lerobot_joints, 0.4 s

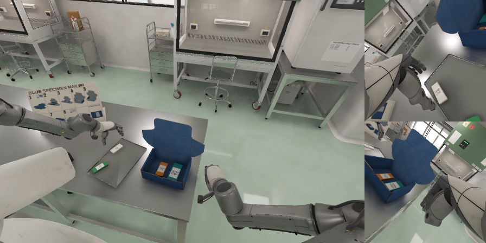R joints 76 76 -118 135 -14 -48 111, 525 -205 164, 24 9 -97, 90 35 26, 0, tips 23 48 87, 19 51 134, 7 47 81, -11 44 72. L joints 85 74 -129 95 -6 -4 107, 661 377 118, 6 5 -100, -90 44 -3, 93, tips 10 3 134, 25 -106 136, 7 -105 135, -11 -106 131. Torso joints 778. Base. Camera 83 -193 894, 72 19 -66, 28 -96 3
{"right_j1.pos": 75.5, "right_j2.pos": 76.1, "right_j3.pos": -118.3, "right_j4.pos": 134.7, "right_j5.pos": -14.3, "right_j6.pos": -48.4, "right_j7.pos": 111.5, "right_grip.pos": 0, "right_thumb_x.pos": 22.5, "right_thumb_y.pos": 47.9, "right_thumb_z.pos": 86.9, "right_index_x.pos": 18.8, "right_index_y.pos": 51.1, "right_index_z.pos": 134.3, "right_middle_x.pos": 7.1, "right_middle_y.pos": 47.2, "right_middle_z.pos": 80.6, "right_ring_x.pos": -10.9, "right_ring_y.pos": 43.5, "right_ring_z.pos": 71.6, "left_j1.pos": 85.3, "left_j2.pos": 73.8, "left_j3.pos": -128.8, "left_j4.pos": 94.9, "left_j5.pos": -6.1, "left_j6.pos": -3.9, "left_j7.pos": 107.1, "left_grip.pos": 89, "left_thumb_x.pos": 9.8, "left_thumb_y.pos": 3.3, "left_thumb_z.pos": 134.0, "left_index_x.pos": 25.1, "left_index_y.pos": -105.8, "left_index_z.pos": 135.5, "left_middle_x.pos": 6.8, "left_middle_y.pos": -105.1, "left_middle_z.pos": 135.1, "left_ring_x.pos": -11.4, "left_ring_y.pos": -105.8, "left_ring_z.pos": 131.4, "t1.pos": 778.1, "forward.pos": 0.0, "left.pos": 0.0, "turn_left.pos": 0.0}

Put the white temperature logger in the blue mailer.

{"right_j1.pos": 75.5, "right_j2.pos": 76.1, "right_j3.pos": -118.3, "right_j4.pos": 134.7, "right_j5.pos": -14.4, "right_j6.pos": -48.4, "right_j7.pos": 111.5, "right_grip.pos": 0, "right_thumb_x.pos": 22.3, "right_thumb_y.pos": 48.3, "right_thumb_z.pos": 87.6, "right_index_x.pos": 18.6, "right_index_y.pos": 51.8, "right_index_z.pos": 135.2, "right_middle_x.pos": 7.4, "right_middle_y.pos": 47.7, "right_middle_z.pos": 80.0, "right_ring_x.pos": -11.0, "right_ring_y.pos": 43.3, "right_ring_z.pos": 72.0, "left_j1.pos": 84.0, "left_j2.pos": 73.0, "left_j3.pos": -128.7, "left_j4.pos": 93.4, "left_j5.pos": -4.0, "left_j6.pos": -6.3, "left_j7.pos": 108.8, "left_grip.pos": 91, "left_thumb_x.pos": 9.1, "left_thumb_y.pos": 4.1, "left_thumb_z.pos": 133.9, "left_index_x.pos": 25.1, "left_index_y.pos": -106.7, "left_index_z.pos": 135.5, "left_middle_x.pos": 6.8, "left_middle_y.pos": -106.4, "left_middle_z.pos": 135.1, "left_ring_x.pos": -11.4, "left_ring_y.pos": -107.1, "left_ring_z.pos": 131.4, "t1.pos": 778.1, "forward.pos": 0.0, "left.pos": 0.0, "turn_left.pos": 0.0}
